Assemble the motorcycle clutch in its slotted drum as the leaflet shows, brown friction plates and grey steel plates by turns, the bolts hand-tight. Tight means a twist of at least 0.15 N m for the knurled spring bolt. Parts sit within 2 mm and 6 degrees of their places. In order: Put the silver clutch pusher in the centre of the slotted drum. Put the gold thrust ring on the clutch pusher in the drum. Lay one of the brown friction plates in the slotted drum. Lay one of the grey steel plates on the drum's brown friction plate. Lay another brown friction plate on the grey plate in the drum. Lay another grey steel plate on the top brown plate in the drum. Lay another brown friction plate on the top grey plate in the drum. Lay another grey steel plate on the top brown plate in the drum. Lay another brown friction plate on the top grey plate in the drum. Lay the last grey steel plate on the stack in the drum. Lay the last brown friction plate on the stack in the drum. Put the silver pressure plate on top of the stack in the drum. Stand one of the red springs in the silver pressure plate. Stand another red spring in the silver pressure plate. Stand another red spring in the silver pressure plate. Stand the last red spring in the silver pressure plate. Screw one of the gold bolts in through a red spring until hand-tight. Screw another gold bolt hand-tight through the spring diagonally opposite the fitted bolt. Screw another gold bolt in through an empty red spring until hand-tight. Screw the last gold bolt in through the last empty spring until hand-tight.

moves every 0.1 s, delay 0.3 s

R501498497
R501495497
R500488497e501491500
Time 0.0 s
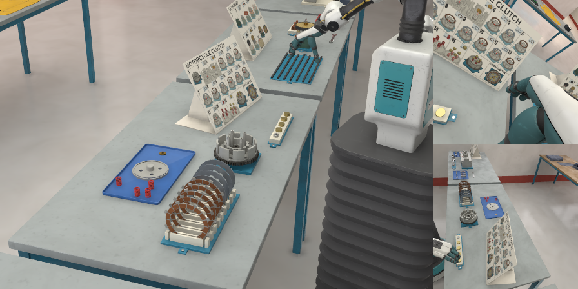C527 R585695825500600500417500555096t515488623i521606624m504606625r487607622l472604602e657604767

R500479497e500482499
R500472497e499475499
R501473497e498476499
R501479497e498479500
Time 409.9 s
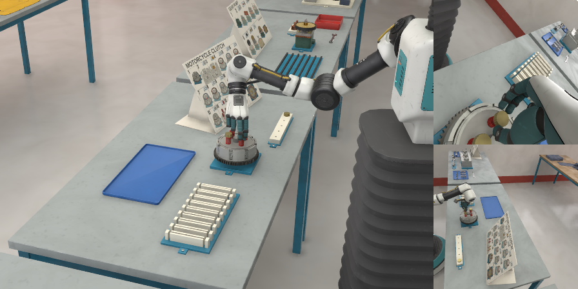C527 R520726713500600500503500400026t515526624i524567625m507567625r490540566l478539559e590684710

R501498499500502500500t499500500m500495500
R501498498500504500500i500496500m500495500
R501498498500508500500t500505499i500499500m500498499
R501499499500516500500t501515496i499496499m499496498r500500498l500500498
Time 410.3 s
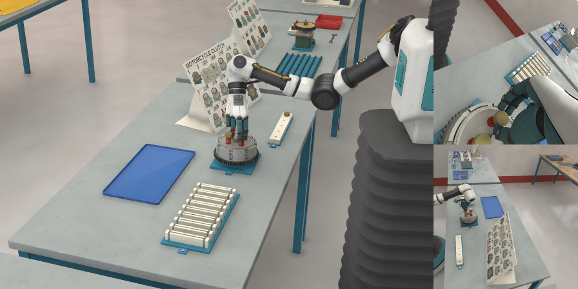C527 R520726713500600500502500400020t516528625i524564625m507563625r490540566l478539559e590684710

R501499500500527500500t502523493i499494497m499494496r500500497l501500497
R501499499500541500500t503524492i499492497m499491496
R501499498500553500500t503522493i499491497r500500497l501501497
R501498497500559501500r500500497
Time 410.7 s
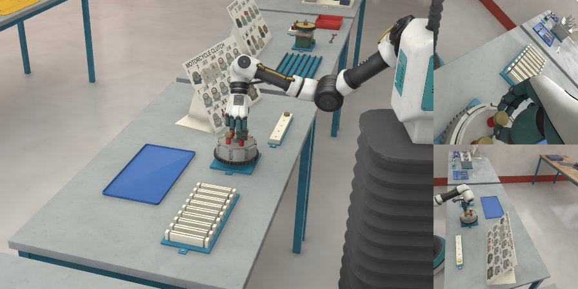C527 R520726713500600500486500401018t515529624i523562625m506562625r490540565l478539559e593686712

R500498497500560501500l500500498
R500498497500560501500r500500497l500500498
R499498497500560501500
R499499498501560500500t505521493r500501497l500501498
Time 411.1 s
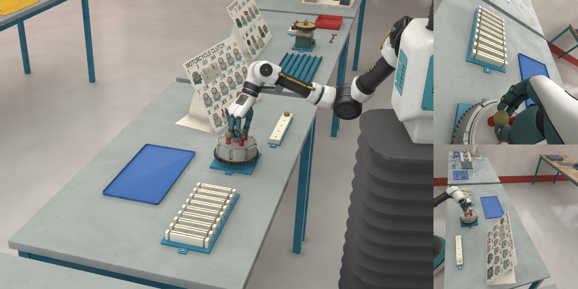C527 R520726713500600500425501434017t514530624i524562625m506562625r490540561l479540555e609695715

R499499498501560500500
R499499498501560500500
R499499498501560500500r500501498l500501498
R499499499501561499500
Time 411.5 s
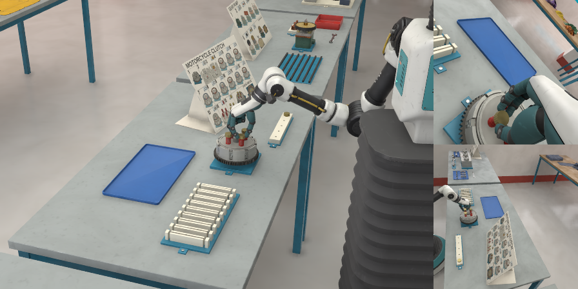C527 R520726713500600499400500508017t514530624i524562625m506562625r490540558l479540553e617704700

R499499499501562499500
R499498499501562499500t505521493i498491497r499502499
R499498499501562499500
R499499499501562499500
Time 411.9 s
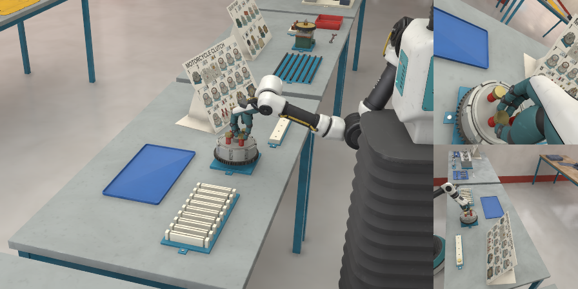C527 R520726713500600499437500578017t514530624i524562625m506562625r490542556l478542551e611704679

R500498499501560499500
R500498499501543499500
R500498499500521499500
hold
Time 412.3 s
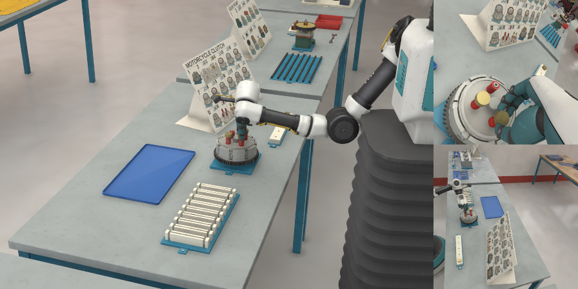C527 R520726713499600500515500599017t514530624i523562625m506562625r490543556l478542551e596696673

hold
R500498499500498499500t506518495i499492498m500492497
R500498499500495499500t502508498i499497499m500497499
R500498499500488499500t500499500i500501500m500501500
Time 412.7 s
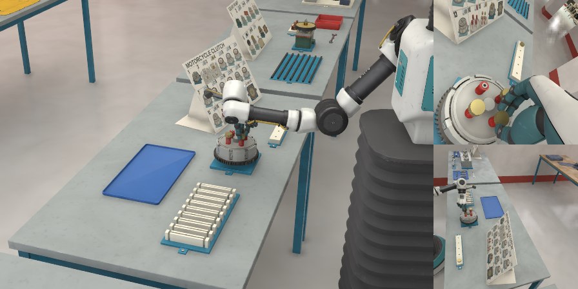C527 R520726713499600500543500591017t514530624i523562625m506562625r490543556l478542551e587690674

R500498499500478500500t499497500i500503500m500503500
R500499499500462500500m500503500
R500499498500448500500i500502500
R501499498500441499500i500500499
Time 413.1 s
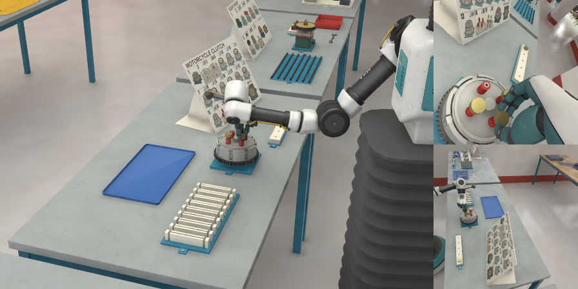C527 R520726713500600500533500594019t514528624i523563625m506563625r490543556l478542551e588691674

R501499499500440500500i500499500m500502500
R501498499501440500500
R501498499501439501500
R501498498500440500500
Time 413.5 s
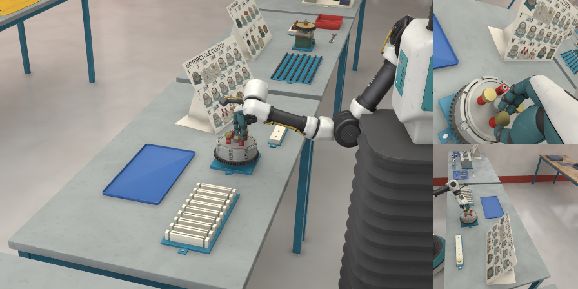C527 R520726713500600500466501594023t513527624i523565624m506565625r490543556l478542551e601700673

R501498498500441500500m500499500
R500499498500442500500
R501499498499442500500
R501499498499441500500
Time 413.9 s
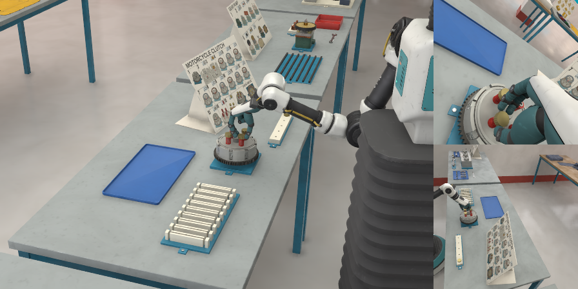C527 R520726713500600501409500540024t513526624i524564625m505566625r490543556l478542551e614705684

R501499499499440499500m500502501
R500499500499439499500
R501498500499439499500
R501497499499439500500
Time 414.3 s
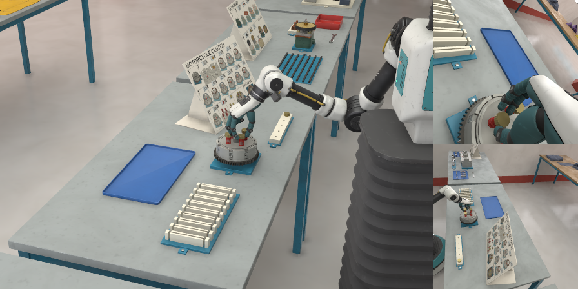C527 R520726712500600501407500463023t513526624i524564625m505565625r490543556l478542551e616702706

R501497499498441499500
R501497499498457499500t501500500i500501500r500499502l500499501
R501496498499479499500
hold
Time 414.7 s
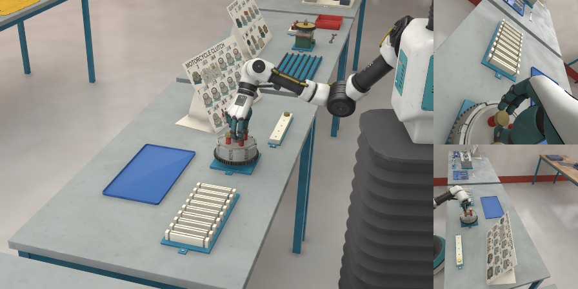C527 R520726713499600502462501407023t513526624i524564625m505566625r490543556l478542551e603692714

R502497499500499500500i500501500r500500502l501500501
Rl501500502
R501499499r500499502
Rt501506500i500497500m501495500r500498507l501498507
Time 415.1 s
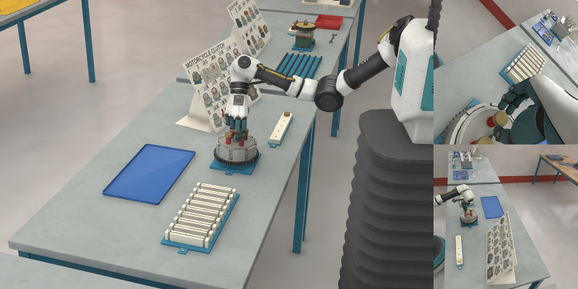C527 R520726713500600500490500401024t514526624i524565625m505566625r490542558l478541552e593686712

R501499498500501500500r500498507
R502498499500503500500t501501500i500497500m501495500
R502498498500505500500i500496501m500495500
R502499498500510500500i500496500m500500499
